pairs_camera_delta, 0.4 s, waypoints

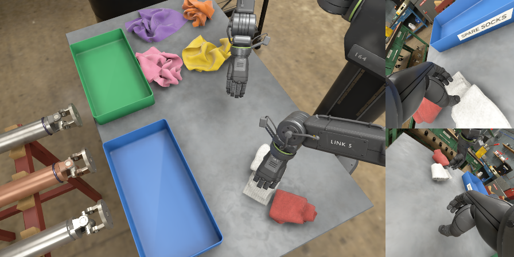R 158 -135 930, 4 48 88, -12 87 -47, 40, tips 13 13 104, 17 66 105, 4 66 106, -10 66 102, -23 68 92. L 207 128 812, 14 32 94, 55 -81 19, 35, tips 13 -16 105, 17 -63 105, 3 -63 105, -11 -64 103, -23 -64 91. Base. Camera 1679, -3 -48 -88

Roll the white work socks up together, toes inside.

L: position x=+42 y=-38 z=+27 rotation rx=-16.7 ry=-6.3 rz=+19.5 grip=+7 thumb thumb_x=+0 thumb_y=+4 thumb_z=+0 index index_x=+0 index_y=-3 index_z=+0 middle middle_x=+0 middle_y=-3 middle_z=+0 ring ring_x=+0 ring_y=-3 ring_z=+0 little little_x=+0 little_y=-4 little_z=+0 | base forward=+0 left=+0 turn_left=+0.0
